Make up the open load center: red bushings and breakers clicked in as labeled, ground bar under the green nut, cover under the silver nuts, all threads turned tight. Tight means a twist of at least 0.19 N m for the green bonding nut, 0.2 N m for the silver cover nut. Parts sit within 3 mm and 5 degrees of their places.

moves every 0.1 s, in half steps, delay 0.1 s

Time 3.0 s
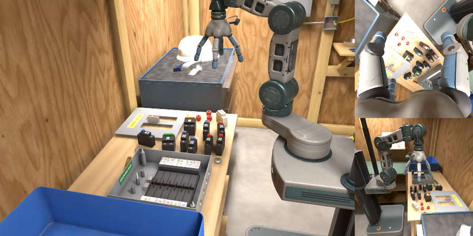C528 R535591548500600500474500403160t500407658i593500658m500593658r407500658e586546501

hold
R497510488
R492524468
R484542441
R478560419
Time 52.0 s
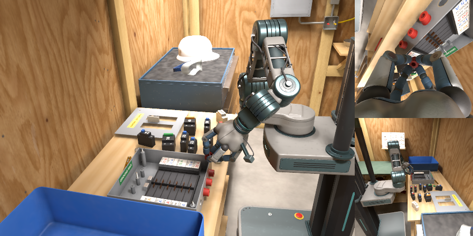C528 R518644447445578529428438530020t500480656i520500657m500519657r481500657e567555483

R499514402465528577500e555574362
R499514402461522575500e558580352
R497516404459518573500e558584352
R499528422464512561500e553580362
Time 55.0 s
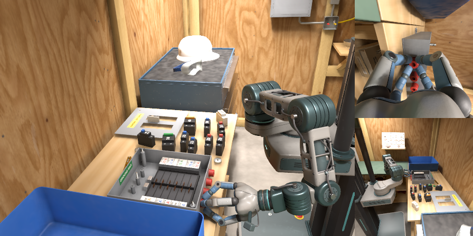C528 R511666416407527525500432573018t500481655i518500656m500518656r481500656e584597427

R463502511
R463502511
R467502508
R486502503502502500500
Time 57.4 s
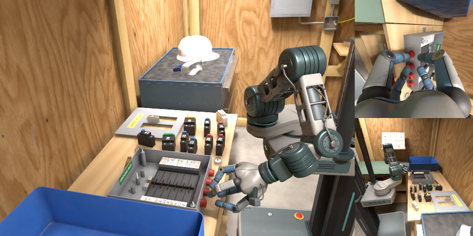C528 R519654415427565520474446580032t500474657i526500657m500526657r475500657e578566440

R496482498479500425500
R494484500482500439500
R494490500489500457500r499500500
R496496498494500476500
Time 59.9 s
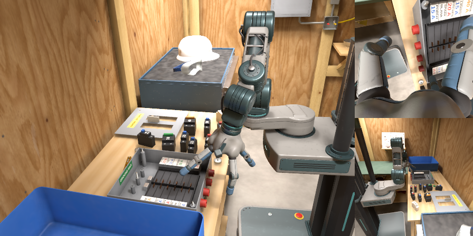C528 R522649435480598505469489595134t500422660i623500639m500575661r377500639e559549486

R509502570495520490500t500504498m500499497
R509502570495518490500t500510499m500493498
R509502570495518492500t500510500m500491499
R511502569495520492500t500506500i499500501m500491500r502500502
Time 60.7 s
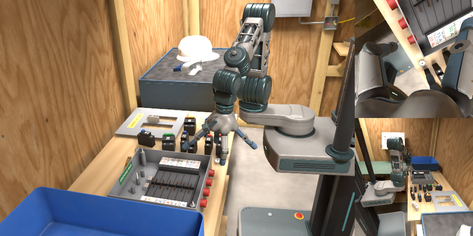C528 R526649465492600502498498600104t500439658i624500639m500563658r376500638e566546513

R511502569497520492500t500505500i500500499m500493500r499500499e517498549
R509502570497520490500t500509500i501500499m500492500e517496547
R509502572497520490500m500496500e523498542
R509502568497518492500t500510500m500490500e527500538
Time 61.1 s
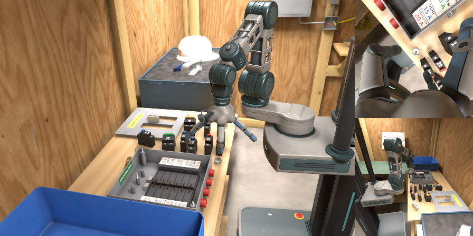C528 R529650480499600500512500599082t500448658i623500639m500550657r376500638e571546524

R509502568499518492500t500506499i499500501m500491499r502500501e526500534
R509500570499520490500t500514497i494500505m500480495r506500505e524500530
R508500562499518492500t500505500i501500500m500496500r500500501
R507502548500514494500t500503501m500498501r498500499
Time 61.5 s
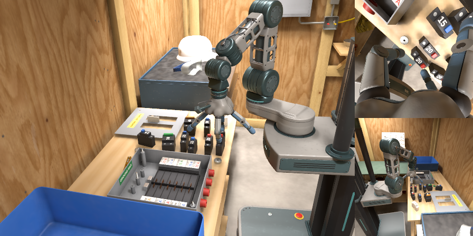C528 R531650495505600498526500596056t500460656i621500640m500536655r379500640e576546531

R504502526t500501502
R501500508t500508498i498500502m500488497r502500501
Rt500502500i500500499m500500501r500500499
R500500500500500500500t500507498i499500501m500489497r502500502
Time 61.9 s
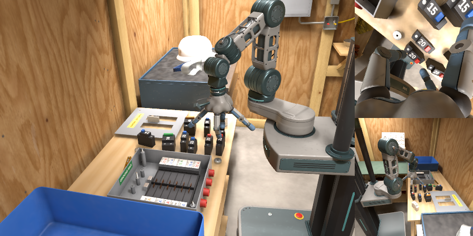C528 R532650500507600498531500595048t500465656i623500639m500532656r377500639e579546534

R500502500t500497501i501500499m500506502r498500498
R498518500t500498501
R498534500
R500538500
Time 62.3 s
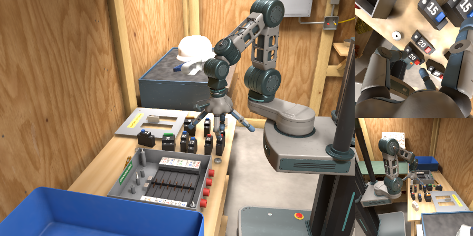C528 R532653500507600498531500595051t500464657i624500639m500535657r376500638e578546533

R500532500t500505500m500494500
R500520500t500512500m500488500
R500508500t500512500m500488500
Rt500502499m500496499r501500501
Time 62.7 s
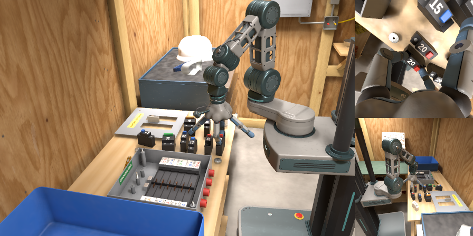C528 R532659500507600498531500595041t500470658i624500639m500530658r376500638e574546530

Rt500507495i498500502m500486493r503500503
Rt500514491i494500505m500475486r506500505
Rt500518491i493500506m500472485r507500506
R500496500t500519492i493500506m500472486r507500506
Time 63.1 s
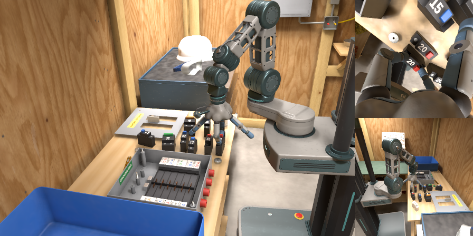C528 R532659500507600498531500595038t500471656i621500641m500528657r379500641e574546530

R500474500i493500505m500473486r507500505
R500448500i493500505r507500505
R500424498i493500505r507500505
R493416490i493500505r507500505
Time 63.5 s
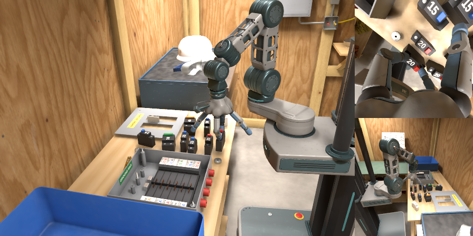C528 R532651500506600498531500595037t500471656i612500648m500528657r388500647e577546533

R476436470i493500505r507500505
R458464445
R440482418502498498500i499500501r502500501
R431490401i503500498r498500499
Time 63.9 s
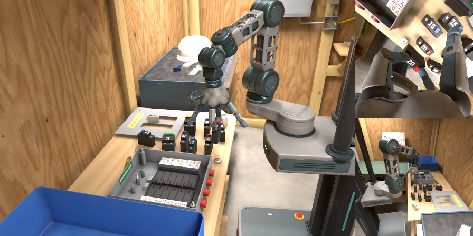C528 R525639492507600498530500595037t500471656i605500653m500528657r394500652e578546532

R426494395500498500500
R425492395m500472485r500500499
R425492395498498502500r499500499
R425492395498498502500e422528421
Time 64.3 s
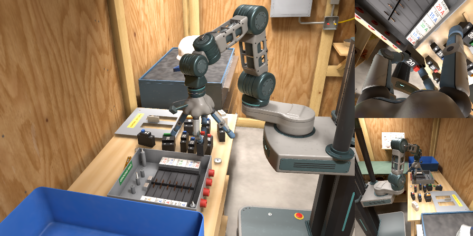C528 R509637469508600499529499596037t500471656i608500651m500528657r393500652e559548515

R425492395r504500502
R425492397498498502500
R429494399
R435494408500498502500r505500502
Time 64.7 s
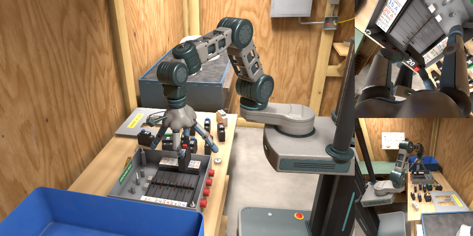C528 R493636447508600498527500596037t500471656i609500651m500528657r396500653e542555497

R449494433
R467496454r505500502
R483496479
hold
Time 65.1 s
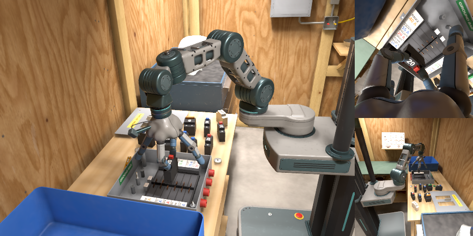C528 R483635433507600499527499596037t500471656i609500651m500528657r401500655e532561483

hold
hold
R500522500498498500500
R500544498
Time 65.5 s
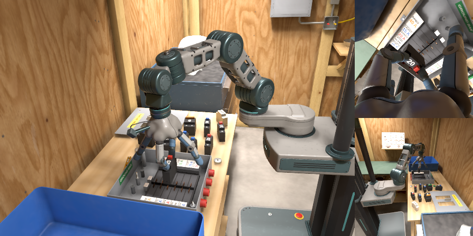C528 R483635433507600498527500596037t500471656i609500651m500528657r402500655e531562482

R502560500
R502562500
R500554502e492520501
R500540502e492516499
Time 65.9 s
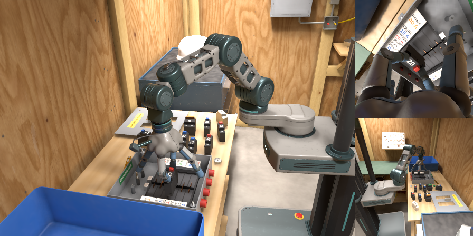C528 R483648433507600498526500597037t500471656i609500651m500528657r402500655e530564481

R502528502500500500500
R502522500
R500518500
R498516500
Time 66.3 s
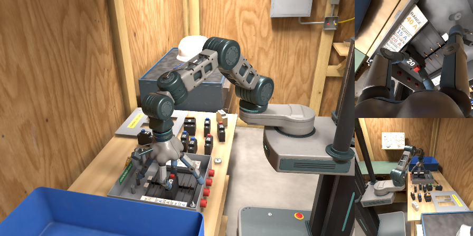C528 R483655433507600498526500597037t500471656i609500651m500528657r402500655e529567481

R500516500
R500522500
R500526498t500517493
R500530498
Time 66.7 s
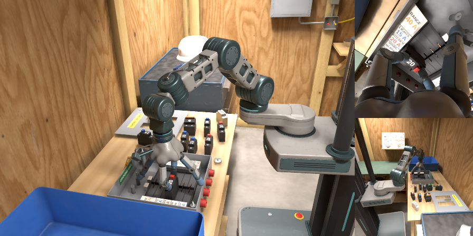C528 R483655433506600498526500597037t500472656i609500651m500528656r402500655e529567480

R500532500
R500528500
R500510500
R500494500
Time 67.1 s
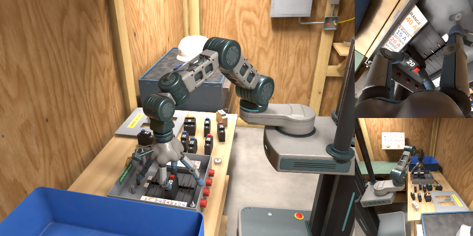C528 R483655433506600498526500597037t500472655i609500651m500528655r402500655e529567480

R500490500
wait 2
R500496498t500514494m500478490
Rt500505498m500492497
Rt500499500m500501500
R500490500t500496500m500503500
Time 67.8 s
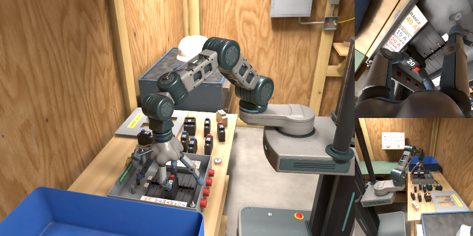C528 R483655433507600498526500597038t500472656i609500651m500529657r402500655e529567480

R502472506t500496500m500503499
R509458517500498500500m500502499
R525456544500496500500t500497500i506500495m500503500r489500494
R541462573500494500500t500497501i511500492m500503501r482500489
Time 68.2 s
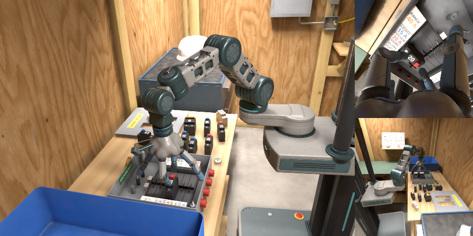C528 R484649435507600498526500597046t500467656i609500651m500532656r402500655e531564482

R551478595500492500500t500497501m500503501r484500491
R557494604502490498500i509500492r487500492
R558506606502490498500r491500493
R558508606500492498500i505500495r491500493e558476584
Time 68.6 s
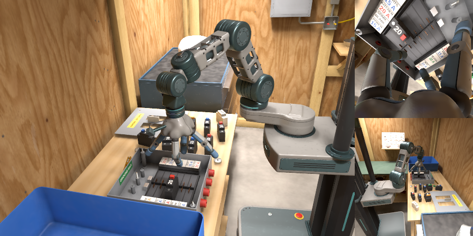C528 R494644453506600498520500598052t500464657i619500643m500535657r385500646e542555498

R560508606500492498500e560482582
R560508606500490498500
R559508604502490500500r498500498
R557508604502490500500t500499500m500501500
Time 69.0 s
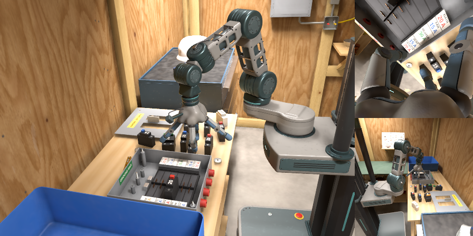C528 R507646476507600498513501599052t500464657i623500639m500536657r377500639e555550516

R558508606500490498500
R558508606500490498500
R559508604502492498500
R559508602502492498500
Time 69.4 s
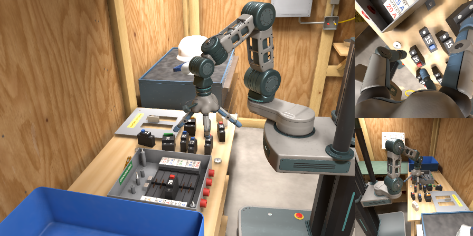C528 R520648499506600499505501600054t500463657i624500639m500536657r376500638e571547530

R553508599502492498500
R548508589500492500500
R537506566500494500500
R525504544
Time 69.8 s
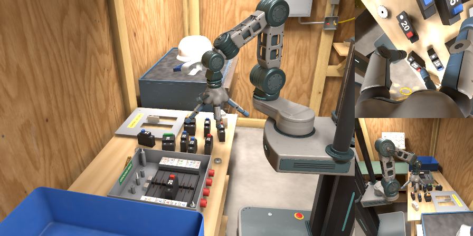C528 R532650520507600499499501600054t500463657i624500638m500537657r376500638e586546539

R512502521502498498500
R503500508
hold
hold
